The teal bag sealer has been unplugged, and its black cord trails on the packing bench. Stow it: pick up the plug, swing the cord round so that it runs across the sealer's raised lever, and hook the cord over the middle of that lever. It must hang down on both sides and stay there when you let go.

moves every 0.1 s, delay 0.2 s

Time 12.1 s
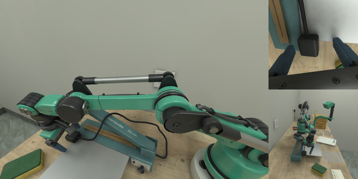C532 R446586303502598521480521404069

R499470480500500505500
R500470477498500504500
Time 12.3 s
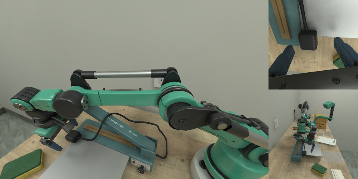C532 R446581302499598521480521404074

R502470477497500504500
R503474482497500504500
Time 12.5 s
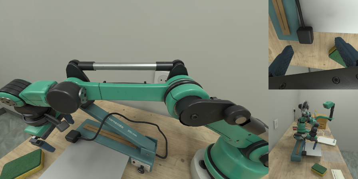C532 R445574297495598521479520404076

R503481487497499503500
R502489491
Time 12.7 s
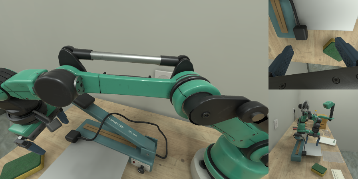C532 R446568292492598519478517404076

hold
R500499500
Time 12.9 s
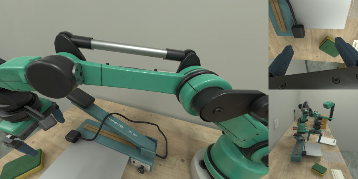C532 R446563289489598517478514403076

hold
hold
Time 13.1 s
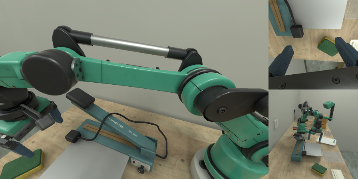C532 R447562288489598516479514403076

hold
hold
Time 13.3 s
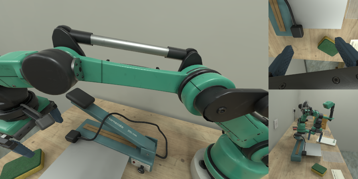C532 R447562288489598516479514403076

hold
hold
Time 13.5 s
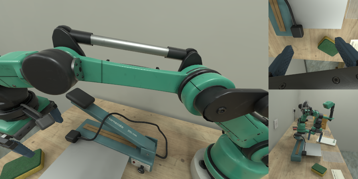C532 R447562288489598516479514403076

hold
hold
